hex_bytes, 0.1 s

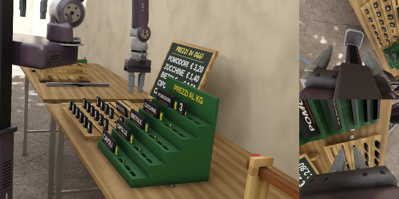R -24 331 1613, 0 100 0, -92 0 -39, 28. L -498 91 1837, 0 100 0, 93 0 -37, 94. Base. Camera 545, 2 22 98, 100 -9 0

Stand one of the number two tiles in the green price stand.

7278348D3800800800B488037FB801800800800000800800800
